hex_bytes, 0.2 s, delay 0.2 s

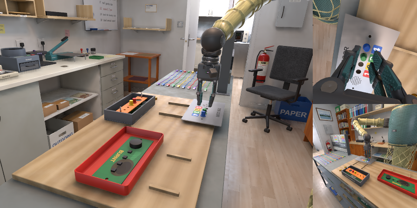R 204 274 811, 0 100 0, -94 0 33, 31. Camera 367, 1 34 94, 100 -3 0

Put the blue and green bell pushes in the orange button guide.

7FC7F688F800800800BA4
